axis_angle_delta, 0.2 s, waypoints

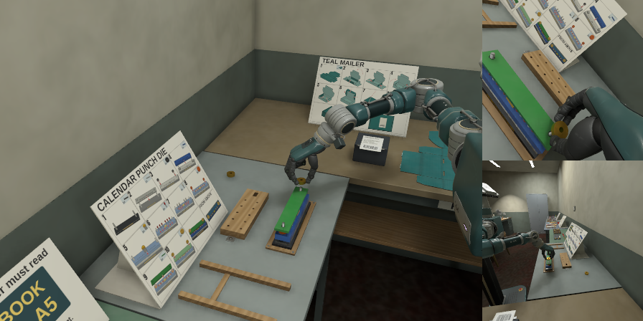R 470 -297 908, -1 0 -100, 99 15 -1, 21, tips 16 28 124, 24 63 125, 6 65 125, -10 43 56, -22 41 51. Base. Camera 459 885 1632, 15 -86 -49, -99 -17 0

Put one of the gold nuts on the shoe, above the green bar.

position: 0.0 -0.1 -0.5; rotation: -0.19 -0.96 0.19 0.1; gripper: 0.6; thumb: 0.2 1.5 -0.4; index: -0.1 -0.7 -0.2; middle: 0.0 -0.7 -0.2; ring: 0.0 0.0 0.0; little: 0.0 0.0 0.0
base: 0.0 0.0 0.0
